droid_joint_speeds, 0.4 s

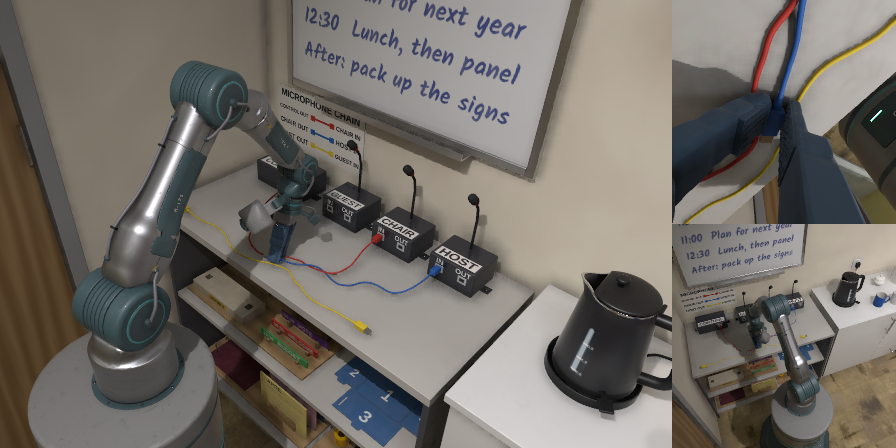R joints -9 35 106 5 58 -106, 477 92 776, -32 2 -95, -87 -39 29, 14. Torso joints 40. Base. Camera -264 -744 1663, 62 53 -57, 67 -74 3

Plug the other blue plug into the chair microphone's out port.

[0.06, -0.09, -0.07, 0.01, 0.17, 0.06, 1.00, 0.000, 0.000, 0.000, 0.000]
